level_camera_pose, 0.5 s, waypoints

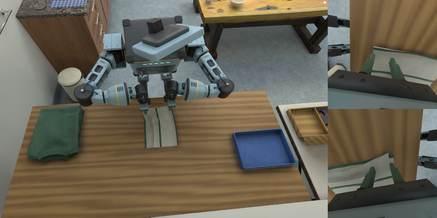R -118 1115 626, 3 100 0, -12 0 99, 41. L 48 1113 652, -3 100 0, 11 1 -99, 41. Base. Camera 1172, 1 87 49, 100 -1 0
R470779406503600500488500599041 L512778413497600500511501401041 B500500500

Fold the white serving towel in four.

R470789406502600500488500599041 L510789413498600500511501401044
